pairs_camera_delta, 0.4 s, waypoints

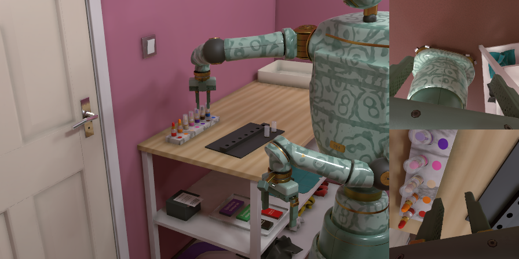R 36 -101 2002, 4 93 38, 100 -3 -3, 31. L 253 255 1424, 4 92 38, -55 -30 78, 110. Base. Camera 801, -4 -92 -38

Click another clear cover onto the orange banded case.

R: position x=+160 y=+42 z=-21 rotation rx=-0.3 ry=+0.2 rz=-0.4 | L: position x=+0 y=+0 z=+0 rotation rx=+0.0 ry=+0.0 rz=+0.1 | base forward=+0 left=+0 turn_left=+0.0
